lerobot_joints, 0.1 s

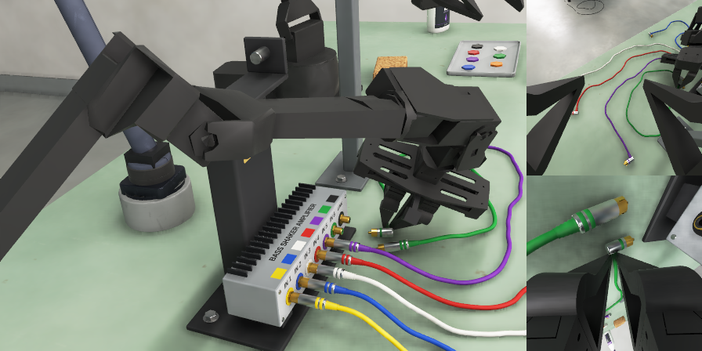R joints 51 52 53 33 80 -53, 320 30 16, -45 30 -84, -89 -19 41, 6. L joints 19 -17 126 45 30 122, 412 274 214, 56 -57 -61, -71 -70 0, 66. Camera 458 -606 428, -38 80 -46, 92 38 -10
{"right_j1.pos": 51.3, "right_j2.pos": 52.0, "right_j3.pos": 53.3, "right_j4.pos": 33.3, "right_j5.pos": 79.7, "right_j6.pos": -53.5, "right_grip.pos": 9, "left_j1.pos": 18.7, "left_j2.pos": -17.4, "left_j3.pos": 125.7, "left_j4.pos": 45.2, "left_j5.pos": 30.2, "left_j6.pos": 122.2, "left_grip.pos": 100}

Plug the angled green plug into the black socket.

{"right_j1.pos": 51.2, "right_j2.pos": 51.8, "right_j3.pos": 53.8, "right_j4.pos": 33.6, "right_j5.pos": 79.4, "right_j6.pos": -52.9, "right_grip.pos": 2, "left_j1.pos": 18.7, "left_j2.pos": -17.4, "left_j3.pos": 125.7, "left_j4.pos": 45.2, "left_j5.pos": 30.2, "left_j6.pos": 122.2, "left_grip.pos": 100}
